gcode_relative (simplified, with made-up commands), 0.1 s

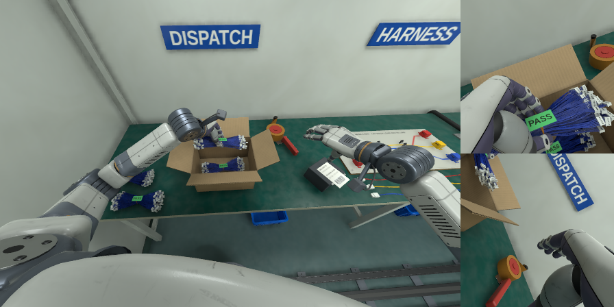R 550 -228 256, 54 8 -83, 51 76 41, 96, tips 15 -12 123, 21 106 124, 4 106 125, -13 107 122, -28 104 102. L 552 134 217, 10 -40 -91, -97 -24 0, 26, tips 16 -24 124, 21 -67 126, 4 -64 125, -12 -68 121, -27 -76 109. Base. Camera 126 15 664, 63 12 -77, 19 -98 0

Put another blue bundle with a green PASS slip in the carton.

T2 G91 G1 X0.2 Y-0.1 Z-2.0 A0.0 B0.0 C0.0 S11.3
